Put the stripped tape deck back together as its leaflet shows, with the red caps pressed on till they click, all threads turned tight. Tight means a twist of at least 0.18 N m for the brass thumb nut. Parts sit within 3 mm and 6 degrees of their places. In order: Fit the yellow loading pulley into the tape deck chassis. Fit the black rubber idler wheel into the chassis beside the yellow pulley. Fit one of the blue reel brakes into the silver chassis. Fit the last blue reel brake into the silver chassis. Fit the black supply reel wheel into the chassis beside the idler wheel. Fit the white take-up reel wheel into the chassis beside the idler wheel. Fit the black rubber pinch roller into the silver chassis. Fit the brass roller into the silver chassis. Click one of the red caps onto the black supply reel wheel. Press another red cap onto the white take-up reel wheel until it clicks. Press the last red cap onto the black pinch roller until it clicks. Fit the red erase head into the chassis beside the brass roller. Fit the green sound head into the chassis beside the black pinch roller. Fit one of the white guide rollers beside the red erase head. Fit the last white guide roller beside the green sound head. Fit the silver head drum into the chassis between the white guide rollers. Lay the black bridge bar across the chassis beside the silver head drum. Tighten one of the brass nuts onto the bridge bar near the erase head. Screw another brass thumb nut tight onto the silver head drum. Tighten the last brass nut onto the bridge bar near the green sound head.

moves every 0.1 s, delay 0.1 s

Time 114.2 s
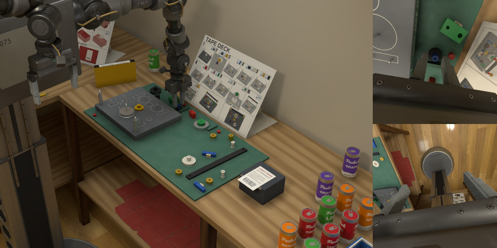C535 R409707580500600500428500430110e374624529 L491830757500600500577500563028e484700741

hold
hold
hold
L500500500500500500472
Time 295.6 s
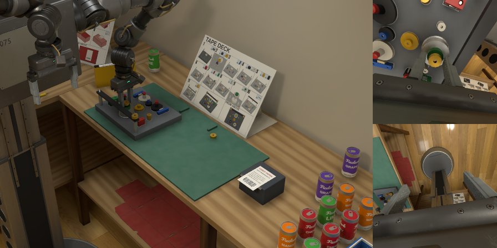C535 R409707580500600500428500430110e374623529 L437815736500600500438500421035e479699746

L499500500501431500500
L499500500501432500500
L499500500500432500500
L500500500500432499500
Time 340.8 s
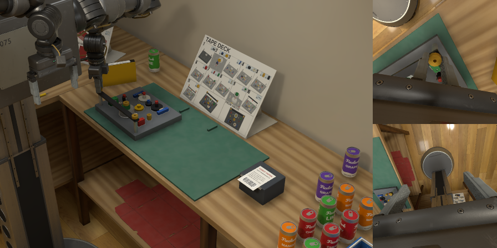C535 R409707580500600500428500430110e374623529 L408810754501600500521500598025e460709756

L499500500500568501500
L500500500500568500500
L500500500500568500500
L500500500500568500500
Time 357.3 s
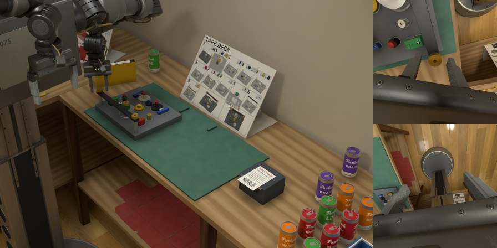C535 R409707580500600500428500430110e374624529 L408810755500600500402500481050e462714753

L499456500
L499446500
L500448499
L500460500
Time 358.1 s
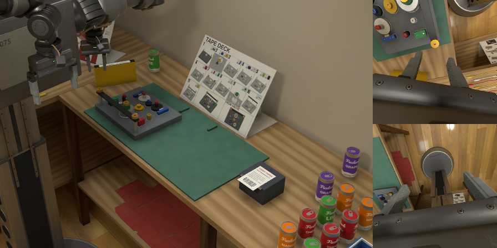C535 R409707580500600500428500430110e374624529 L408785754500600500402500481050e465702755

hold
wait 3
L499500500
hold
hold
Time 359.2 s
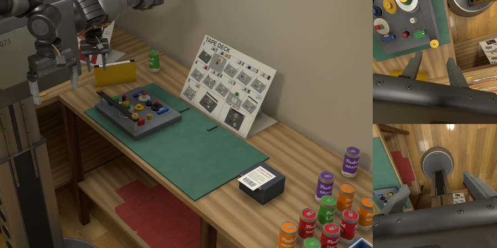C535 R409707580500600500428500430110e374624529 L407785754500600500402500481050e465702755

hold
hold
hold
hold
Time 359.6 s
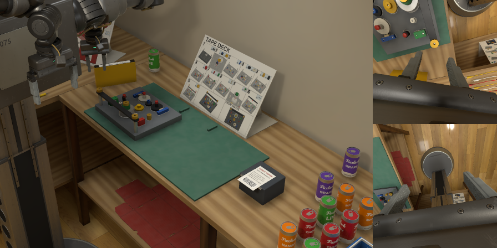C535 R409707580500600500428500430110e374624529 L407785754500600500402500481050e465702755

done
